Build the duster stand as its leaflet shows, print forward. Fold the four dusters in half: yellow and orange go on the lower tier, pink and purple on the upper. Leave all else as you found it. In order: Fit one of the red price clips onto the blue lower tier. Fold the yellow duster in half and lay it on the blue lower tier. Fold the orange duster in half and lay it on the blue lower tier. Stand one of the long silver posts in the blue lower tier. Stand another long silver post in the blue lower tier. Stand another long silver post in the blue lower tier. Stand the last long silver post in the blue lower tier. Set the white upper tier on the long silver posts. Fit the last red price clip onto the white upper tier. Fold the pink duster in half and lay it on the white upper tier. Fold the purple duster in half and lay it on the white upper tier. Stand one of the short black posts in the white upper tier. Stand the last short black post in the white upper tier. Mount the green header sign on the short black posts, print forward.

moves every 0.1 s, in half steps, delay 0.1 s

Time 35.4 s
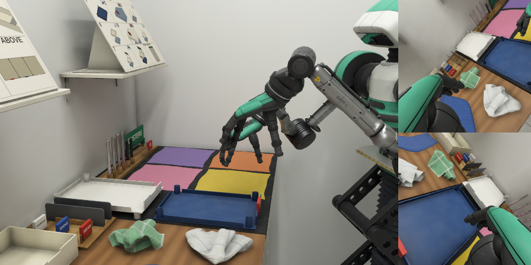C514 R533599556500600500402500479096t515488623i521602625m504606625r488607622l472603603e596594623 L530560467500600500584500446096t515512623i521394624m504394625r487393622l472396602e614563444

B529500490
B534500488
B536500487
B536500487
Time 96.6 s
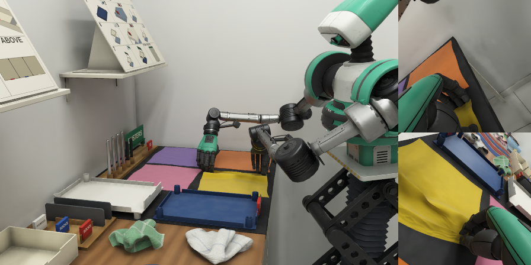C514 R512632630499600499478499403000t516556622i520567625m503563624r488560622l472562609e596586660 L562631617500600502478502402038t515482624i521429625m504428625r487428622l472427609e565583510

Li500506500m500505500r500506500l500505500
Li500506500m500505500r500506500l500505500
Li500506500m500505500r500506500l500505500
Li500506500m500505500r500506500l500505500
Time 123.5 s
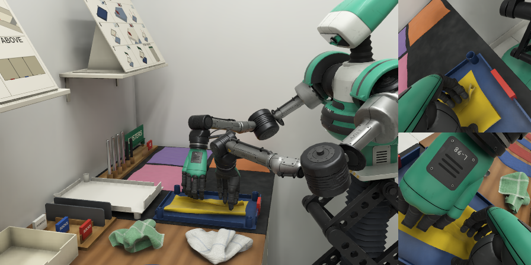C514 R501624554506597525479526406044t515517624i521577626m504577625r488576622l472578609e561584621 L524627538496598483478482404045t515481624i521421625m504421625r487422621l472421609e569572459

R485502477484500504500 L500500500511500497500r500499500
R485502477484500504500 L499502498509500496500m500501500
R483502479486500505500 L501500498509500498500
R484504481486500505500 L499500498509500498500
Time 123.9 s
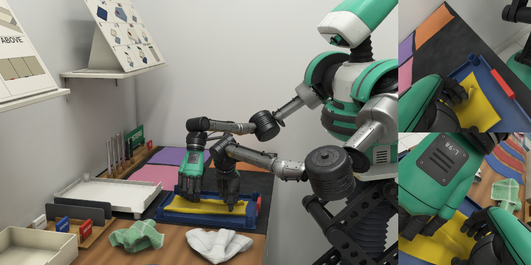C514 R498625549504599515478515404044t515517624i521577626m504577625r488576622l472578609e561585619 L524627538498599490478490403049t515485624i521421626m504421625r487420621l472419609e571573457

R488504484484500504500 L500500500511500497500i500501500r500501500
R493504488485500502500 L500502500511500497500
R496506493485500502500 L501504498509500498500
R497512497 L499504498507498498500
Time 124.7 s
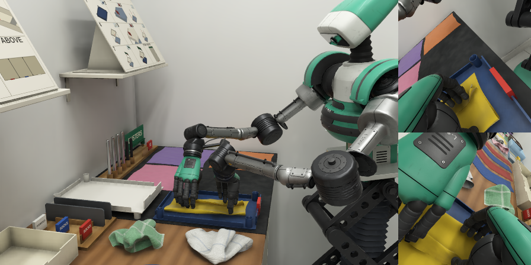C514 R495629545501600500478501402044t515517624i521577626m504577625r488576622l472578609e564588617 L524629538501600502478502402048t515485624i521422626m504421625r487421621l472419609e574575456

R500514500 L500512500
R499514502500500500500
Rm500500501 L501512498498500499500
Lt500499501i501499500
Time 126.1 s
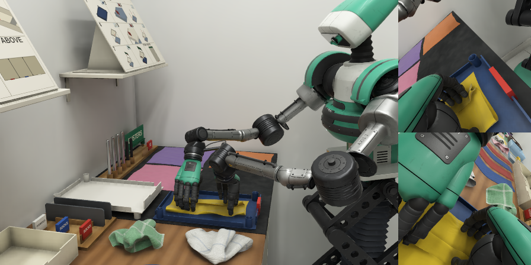C514 R495631545500600500478500402046t515518624i521578625m504579625r487580622l472582610e564589617 L524630539500600502478502402054t515487624i521416625m504420625r487418621l472415609e574576456

R502514509t501489501r500502500l501502500 L501512504t501507500m500491501r500497500l500497500
R502514509t501486500i500509500m500509500r500504500l501503500 L501512504t501508499i500498500m500489500r500496500l501499500
R502514509m500506501r500502500 L501512504t501508500m500491500l500498500
R502514509t500484499i500509500m500508500r500504500 L501512504t501510500i500497500m500489500r500496500l500499500
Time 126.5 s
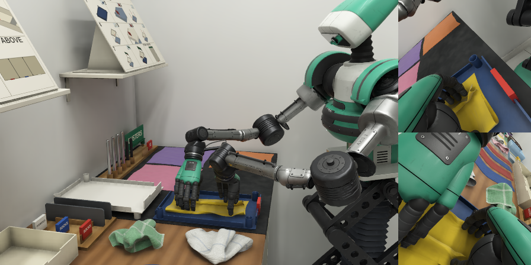C514 R495631546500600500478500402056t515514625i521585625m504585625r487583622l473586610e565589618 L525630540500600501478501402063t515492624i521414625m504414625r487414621l473412609e574576457

R501514511t500486499r500503500l500503499 L501512504t500509500i500497500m500491500r500496500l500496499
Rt500487498i500508499m500508500r500505500 L501512502t500509499i500496500m499491500r500496500l500496498
R500514508t500488498i500509499m500508500r500506500l500504499 L501512502t501509499i500496500m499491500r500496500l500495498
R500514506t500492499 L501512502t501509499i500496500r500496500l500496499
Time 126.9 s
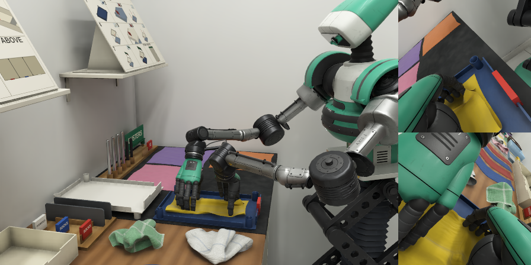C514 R495631548500600499478499402077t515499624i521592625m504592625r487588622l473589609e565589619 L525630541500600501478501402076t515499624i521410625m504406625r487409621l473408608e573576458

R500512506t500494500i500506500m500507501r500505500l500504499 L501510502t501509499i500495500m500491500r500495500l499494498e498498501
R500512506t500504502r500503500l500504498 L501510502i500496500e498498501
R500512506 L499510502i500497500e498500501
Rt500517502i500492501m500495501r500496500l500498501 L499510502t501503500m500496501
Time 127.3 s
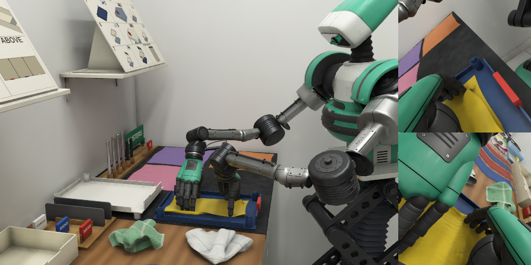C514 R495632549499600499478498402093t515491623i521600625m504598624r487594622l473593608e566590620 L525630542500600502478502402089t515506624i521404625m504400625r487404621l472404606e573576458

Rt501531501i499482502m500489501 L500510500m500498501
Rt502545496i499474501m500484500l499500500 Lt500500501m500497500
Rt502540495i500478500m500486500r500497500l500499500 Lt500490502i500504501m500502501r500504500l500502501
Rt502524493i500482497m500487499r500493500l500495501 Lt500478502i499510502m500506501
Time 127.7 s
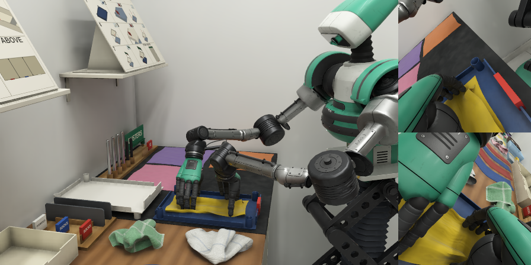C514 R495631549499600499478499402056t515517626i520586626m504589625r487591622l473591609e566589621 L525630543500600502478502402091t515507624i521403625m504400625r487403621l472404607e573576458

Ri500482497m500484499r500488500l500491500 Lt501465499i499517501m500510500
Rt499495500i500489498r500485500l499488499 Lt502459496i499519500m500512500
Rt499491503i500495500m500493500r500484500l499485499 Lt503470495i500514499m500509499r500503500l500502501
Rr500487500l499489499 Lt503480493i500518496m500516498r500508500l500507502
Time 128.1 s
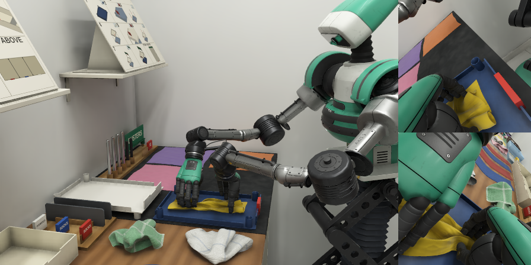C514 R495632548500600499478499402014t517539619i520567624m504571624r487579622l473579610e566590620 L525630542500600501478501402049t514477625i520417627m504409625r487407621l472406607e572576458

Rt499492503i500501501m500499501l500493500 Lt501495497i500516497m500516499r500513500l500512502
Rt499493503r500495500l500496500 Lt500504501i500510499r500516500l500516501
Rt499493503 Lt499509504i501502501m500505501r500517500l500516500
Rt499493502r500498500l500498500 Lt499509503i501499501r500513500l500512499
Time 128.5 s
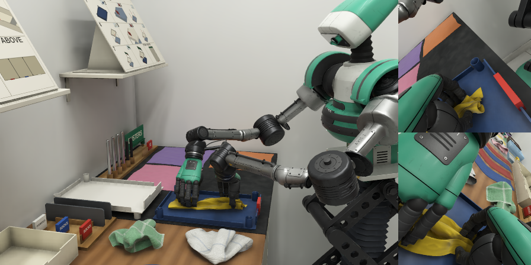C514 R495631549500600499478499402019t516534622i520566624m504569624r487566622l472567609e566590620 L525630543500600502478503403016t517461620i520434624m504426623r487420621l473419610e573576458

Rm500499501r500498500l500498500 Lt499506502m500501501
Lt499504501m500501501r500504500l500504500
Rt499493502 Lt500503501i500498501
Lt500503501
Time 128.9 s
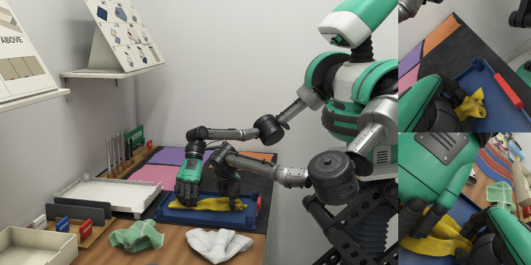C514 R495631549500600499478499402020t516533622i520567625m504568625r487563622l472565609e565589620 L525630543500600503478503402024t515470623i521434624m504428624r487434622l473432609e573576458

Lt500503501r500501500
Lm500501501l500501500
Lr500501500
Rr500499500
Lr500501500l500501500
Rt499493502i500501501r500500499 Lt500503501
Rt499485504i501510503m499509502r500511502l499509501 Lt499512502i500489503m500492502r500491502l499492501
R501514504t499468503i501524503m499526502r500527503l499521500 Lt499528502i500475503m500476502r500472503l498477499
Rt500461500i500535499m500533500r500533502l499532496 Lt500538500i500464500m500468501r500465501l499469496
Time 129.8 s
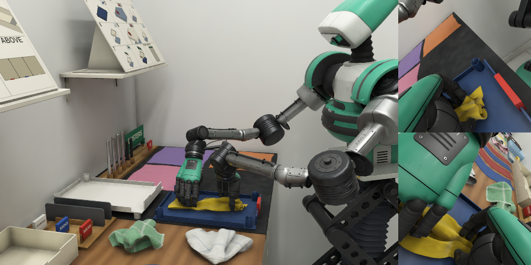C514 R495631549499600499478499402029t515528624i521572627m504572626r487569623l471570610e565589620 L525630543500600502478502402033t515476625i521430626m504426626r487430623l472429610e573576458

Rt501461497i500528497m500527499r500530498l499525495 Lt501532497i500469497m500471498r501475499l500473492
Rt501471493i500524493m501524496r500518497l502516494 L499514498t501525494i500477494m500479497r500483497l501484493
Rt500490497i500515494m500518497r500511497l502509495 Lt501516494i500490496m500487497r500491498
Rt499500500m500513497r500505499 Li500498499m500489498
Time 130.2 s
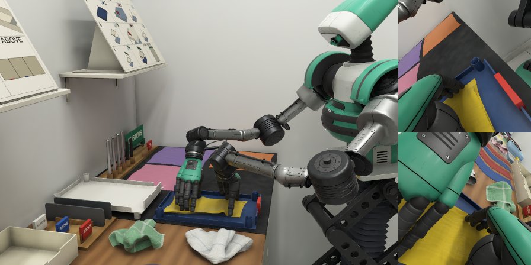C514 R495632549499600499478499402096t516484622i521606624m504607624r487604622l471601604e566590621 L525630543500600502478502402096t515514622i521392623m504393625r487396623l472399604e572576458

Ri500506497m500507499 Lt500499500i500502501m500495499
Rt500503501i500504498m499503500 Lt499493503m501498501
Ri500502499m499500502 Li501501500m501500501
Rm499498502 Lm500505502
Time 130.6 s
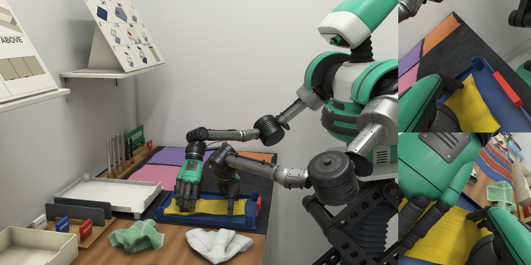C514 R496632549499600499478499402096t515487622i521610622m505615623r487607622l473603603e566590621 L525631542500600502478502402096t515516622i520394624m504386624r487393622l472397603e573576458

Ri501500500m499496503 Lt500496501m500506501
Ri500498501m499495502 Lm500506501
Ri500497501m499494502 Lt501497501m500506501
Rm499493502 Lm500505501
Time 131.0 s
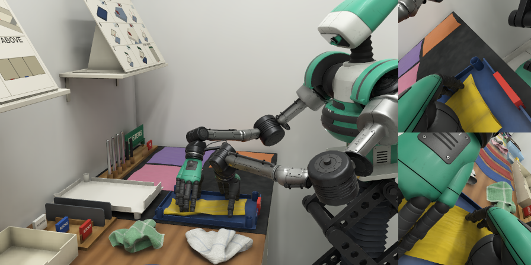C514 R495632549499600498478498402096t515488623i521607624m505613624r487607622l473603603e566590621 L525631542500600502478502402096t515513623i521395624m504391625r487393622l472397603e573576458

Rm499492502 Lm500505501
Rm499491502 Lt501498501
Rm499490502 Lm500504501
Rm499490502
Rm499490502 Li500501500m500504501
Rm500490502 Li500502501
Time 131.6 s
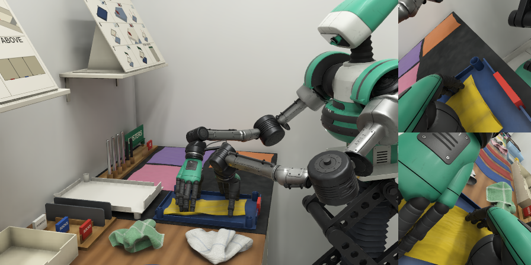C514 R495632549499600498478498402096t515488623i521606624m503609625r487607622l473603603e566590621 L525630542500600502478502402096t515512623i521395624m504393625r487393622l472397603e573576458

Li500503501
Rm500491502 Li500504501
Li500505501
hold
Rm501493502 Li500504501
Li500505501
Li500506501m500501500
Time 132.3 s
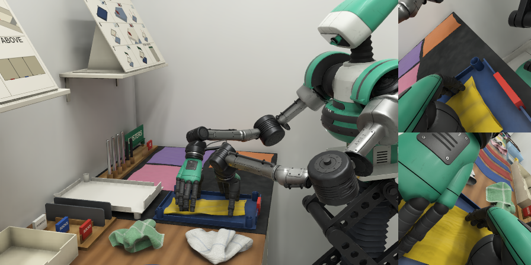C514 R495632549499600498478498402096t515488623i521606624m503606625r487607622l473603603e566590621 L525630543500600502478502402096t515512623i521400625m504395626r487393622l472397603e573576458

Li500506501
Li500506502
Li500507502m499499500
Lm500498500
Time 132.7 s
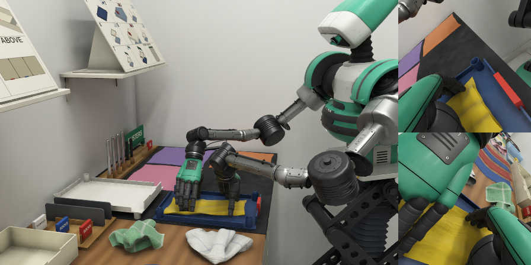C514 R495632549499600498478498402096t515488623i521606624m504606625r487607622l473603603e566590621 L525630543501600503478503402096t515512623i521402626m504396625r487393622l472397603e573576458

Rm501494501 Lt500499500
hold
Li499505501
hold
Lt500501500i499504501
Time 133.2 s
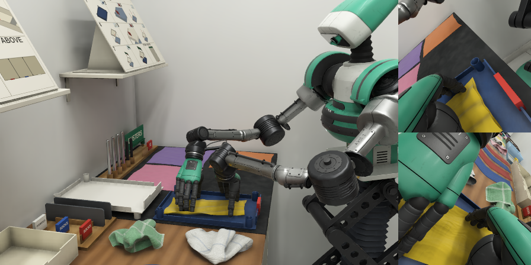C514 R495632549499600498478498402096t515488623i521606624m504605625r487607622l473603603e566590621 L525630543501600503478503403096t515511623i521403627m504394626r487393622l472397603e573576458

Rm501495501
Lt500500499
Lt500499500i500503501
Rm501496501 Li500502500
Rm500496502 Lt500501500i500501500
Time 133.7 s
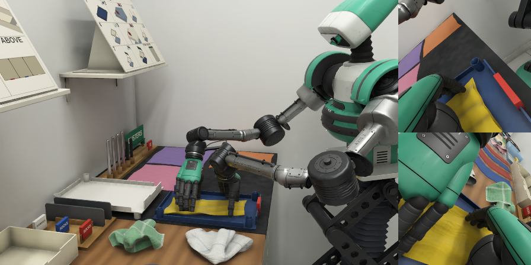C514 R495632549499600498478498403096t515488623i521606624m504605625r487607622l473603603e566590621 L525630543501600503478503403096t515511623i520404627m504394626r487393622l472397603e573576458

Li500500499
hold
Li500499500
Li500501500
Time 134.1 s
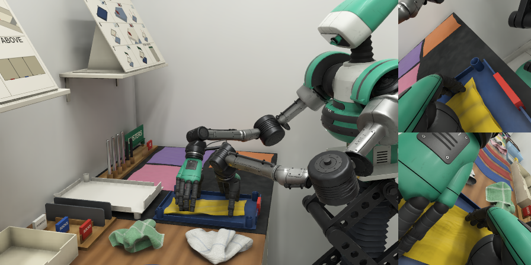C514 R495632549499600498478498402096t515488623i521606624m504606626r487607622l473603603e566590621 L525630543501600503478503403096t515512623i521402626m504394625r487393622l472397603e573576458

Rm501496501
hold
Rm501497501 Li500503501
Li500504502
Rm500497501
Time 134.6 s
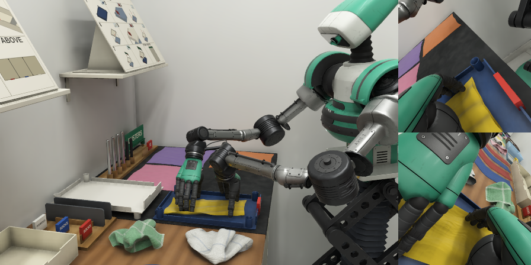C514 R495632549499600498478498403096t515488623i521606624m504606625r487607622l473603603e566590621 L525630543501600502478503402096t515512623i521402626m504394625r487393622l472397603e573576458

Lt500500499i500504501
Lt499500500
Lt499500500i500502500
R501510502 L499506498t500500501i500501500
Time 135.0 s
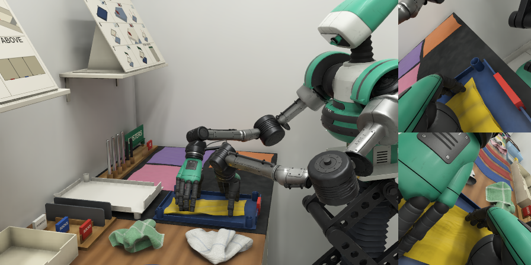C514 R495632549499600498478498403096t515488623i521606624m504606625r487607622l473603603e566590621 L525630543501600503478503403096t515512623i521402626m504394625r487393622l472397603e573576458

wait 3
Rm501498501
R501508502
hold
L501504498
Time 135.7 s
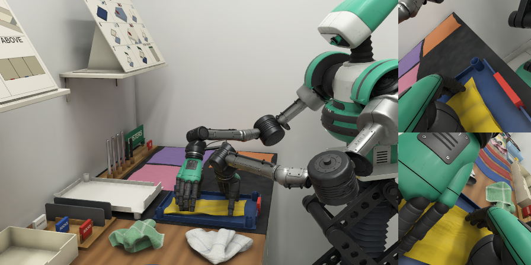C514 R495631549499600498478498403096t515488623i521606624m504606625r487607622l473603603e566590621 L525630543501600502478502403096t515512623i521402626m504394626r487393622l472397603e573576458

hold
Rm500497501
hold
Li501502500
hold
R501506502 L499502498
R501500502 L499496498
R501492502 L498488499i500502501
R499480502 L500476500i500503501
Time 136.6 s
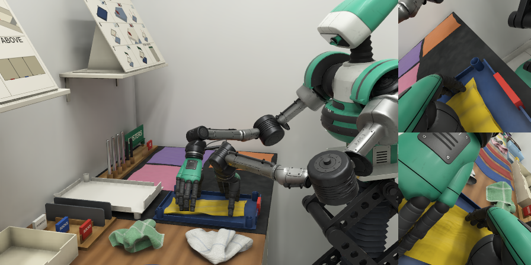C514 R496631549500600499478499402096t515488623i521606624m504606626r487607622l473603603e566590621 L525630542501600502478502402096t515512623i521403626m504394626r487393622l472397603e573576458

R500468500m500499500 L500466500i500495499
R500456500m500502499 L502458501i500491498
R502454501 L500454500i500491498
R500456500 L500456500
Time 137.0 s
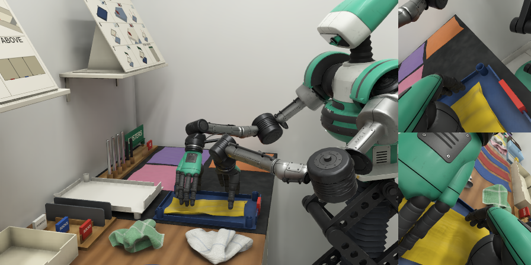C514 R495624549500600500478500402096t515488623i521606624m504605626r487607622l473603603e564588621 L525622542501600501478502402096t515512623i521397625m504394625r487393622l472397603e572574457

R500462500 L500462500
R500468500m500501500 L500468500
R502476501 L500474500
R502486501 L500486500
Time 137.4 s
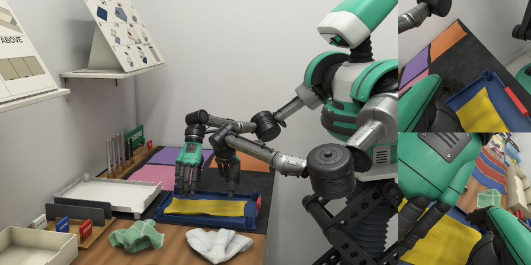C514 R496617549500600500478500402096t515488623i521606624m504606625r487607622l473603603e563586622 L525615542500600501478502402096t515512623i521394624m504394625r487393622l472397603e571571456

R500494500
hold
hold
hold
hold
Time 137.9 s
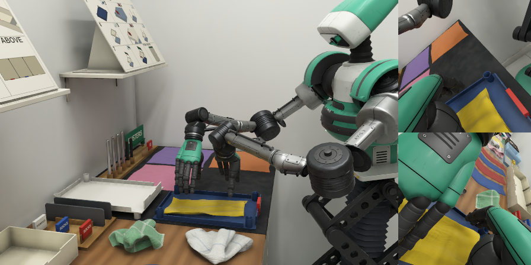C514 R495616549500600500478500402096t515488623i521606624m504606625r487607622l473603603e562585622 L525614542501600501478502402096t515512623i521394624m504394625r487393622l472397603e571571456

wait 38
R501500502t500504502i500497502m500496500r500497500l500498501 L502500501t500499501i500502501m500502500r500502500l500501500
R502498509t500501501i500499501m500499500r500499500l499500500 L504498507t500499500i500501500m500501500r500501500l500499500
R504496516502500501500t500502501i500497501m500497500r500497500l499500500 L507496512t500498501i500502501m500502500r500502500l499500500
R505494526504502499500m500499500 L511494522t500498501r500502500l500499499
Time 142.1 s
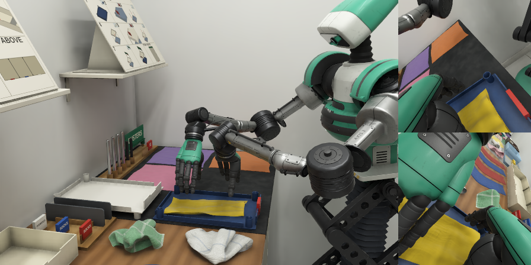C514 R496616550500600500478500402096t515489624i521604625m504604625r487605622l472601604e563586622 L525614543501600501478502402096t515511623i521396625m504395625r487395622l472398603e571571456

R507494535504502499500i500496501m500498500l500499501 L513494528498498499500t500496501i500504501m500502500l500501501
R508494548504504499500t500504501r500497500 L517494538t500495501m500501500r500504500l500502501
R512492557507502498500t500516503i500491502m500496500r500494500l500497502 L522494543498496501500t500486503i499508502m500503500r500506500l500504503e487496517
R515494568507504496500t500504500i500496500m500496500r500497500 L527492553498496501500t500496500i500504500m500504500r500503500l500501500
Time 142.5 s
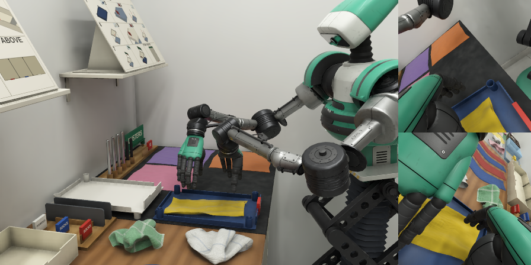C514 R497614559501600504476504403093t515493625i521600626m504603625r487602622l472600605e564586627 L528613549501600500479501402092t515506625i521400626m504397625r487398622l472399604e569571459

R517494575509504496500t500504499i500495499m500493500r500496500l500497501 L530492560498496501500t500498499m500507500r500504500l500504502
R518496581509504498500t500498499i500500499r500496500l500496502 L532496565i500500499m500505500r500504500l500504502
R517498583509504498500t500503499i500497499m500493500r500493500l500495502 L532496566498496501500t500499499i500504499m500506500r500507500l500505502
R517498583509504496500t500504500i500496500r500491500l500495502 L533498569498496501500t500496500i500503500m500505500r500504500l500505502
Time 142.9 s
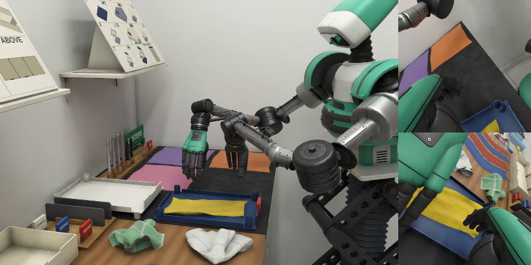C514 R500613574502600509474510404081t515499625i521594626m504595625r487596622l473593608e568585637 L534612562500600499482499402082t515501624i521404626m504404625r487404622l472405607e565571465

R519500584509504496500t500506500i500494500m500493500r500494500l500496501e527484555 L533498571498496501500t500494500i500505500m500507500r500506500
R520500586509504496500t500505500i500495500r500496500l500496501 L535498571498496499500t500494500i500505500l500505501
R522502589509504496500t500504500i500495500m500495500r500496500l500496500 L535500571498496499500t500495500i500506500m500505500r500504500l500506501
R522504589509504496500t500504500i500495500m500495500r500496500l500497500 L536504574498494501500t500495500m500505500r500504500
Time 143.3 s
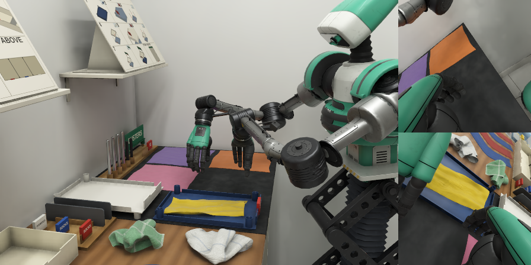C514 R504613592505599516471516406067t515505625i521588625m504588625r487588622l473587609e574582648 L541611576500600496485497401069t515495624i521411626m504411625r487411622l473412609e561573475

R519508590509504496500t500504500i500495500m500495500r500495500l500496500 L536506576496494501500t500495500i500504500m500505500r500504500l500504500e485498562
R521510591510504494500t500504500i500495500m500495500r500495500 L535510578496494501500t500495500i500504500m500505500r500505500
R521514591510506494500t500504500i500495500m500495500r500495500l500496500 L537514578498494501500t500495500i500504500m500505500r500505500l500504500
R523518593509506496500t500504500i500496500m500496500r500496500 L539520581498494501500t500496500i500504500m500505500r500505500
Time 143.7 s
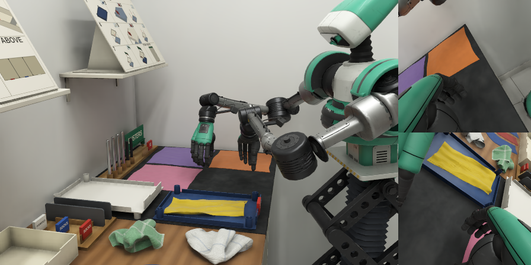C514 R509615612508597522469523408057t515510625i521581625m504582625r487582622l473583610e582578658 L548613592500600493489493401057t515489624i521416626m504417625r488416622l473417609e558573488

R523520593511504497500t500504500i500495500m500495500r500495500l500497500 L538522583498494499500t500496500i500505500m500505500r500505500l500504500e501504575
R524522595511504497500t500504500l500498500 L540526583498492499500t500496500i500505500m500504500r500505500e496486578
R524524595509504496500t500504500i500497500m500496500r500496500l500497500 L538528583498492501500t500496500i500505500m500504500r500505500l500503500e502484577
R522522587507504496500t500504500 L535526578t500496500i500504500e511492575
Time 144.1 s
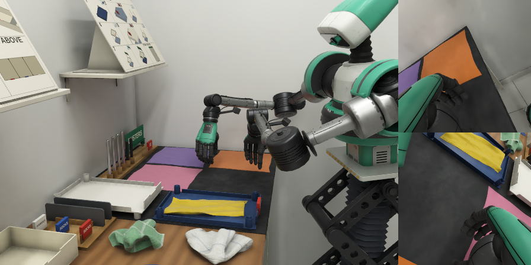C514 R513619632511595529466531411047t515515625i521576625m504576625r487577622l473579609e590574666 L556618609501600491494491401047t515484624i521422626m504423625r488422622l473421609e558573504

R521520576507504496500t500505500i500497500r500498500l500498500 L533524569499496502500t500491499i500505499m500503499r500503500l500502500
R518518563507504496500t501518497i500490499m500495499 L528522557499494502500t500499500i500502500m500502500
R513516553507502498500t500503500i500498500m500498500r500499500l500498500 L523518547t500496500i500503500m500502500l500502500
R510512540504502499500 L515514535500498500500t501489498i500507499m500504499
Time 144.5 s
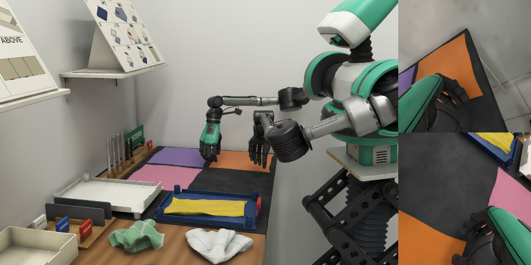C514 R517623647514593533465536414030t516526623i521569625m504572625r488574622l472577609e596569671 L562623623500599490498490401038t515479624i521426625m504426625r488426622l473423609e561572519

R507508529 L512508526500498500500t500501500i500501500m500501500
R504504516m500501500 L507504514i500498500
R501502504502500501500 Lt499507501
hold
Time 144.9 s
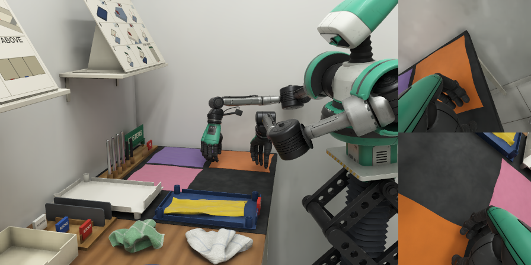C514 R519625652514593534464537414037t515521625i521572625m504573625r488574622l472575609e598567672 L564625628500599489499489401035t515478624i521428625m504428625r488426622l473424609e564572525

hold
hold
hold
R501504498 L501504498
R501508498 L501508498
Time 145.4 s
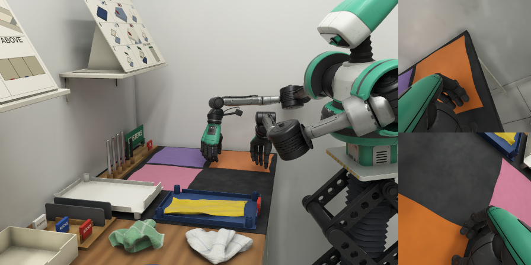C514 R518625652514593535464538415037t515521625i521572625m504573625r488574622l472575609e598567673 L564625628500599490499490401037t515480624i521427625m504428625r488426622l473424609e564572525

R501514498 L501514498
R500516500 L501518498
R500518500 L502520499
R498518499 L501518498
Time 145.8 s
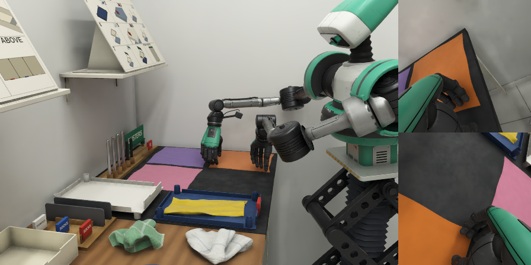C514 R519628652514593535464538414037t515521625i521572625m504573625r488574622l472575609e598568672 L564629628500599490499490401037t515480624i521427625m504428625r488426622l473424609e564574525

R499516498 L501514498
R499510498 L501510498e508510500
L501506498e506510500
R500506500i500503501 Lm500499500
